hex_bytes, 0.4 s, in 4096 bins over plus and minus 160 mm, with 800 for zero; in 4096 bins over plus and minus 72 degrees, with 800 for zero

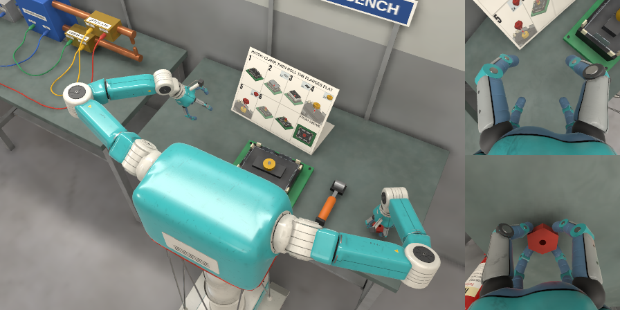R 476 1497 705, 0 100 0, -3 0 100, 46, tips 0 -29 124, 29 0 123, 0 30 124, -30 0 124. L -179 1304 1143, 52 83 21, 74 -31 -60, 94, tips 0 53 124, 54 0 123, 0 -54 123, -54 0 123. Base. Camera 1522, -3 82 57, 100 4 0

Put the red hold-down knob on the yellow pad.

800800800800800800C9080094975D64E80070E80063E7039BF800702800800800800800800410800800800800800800800800800800800800800800800
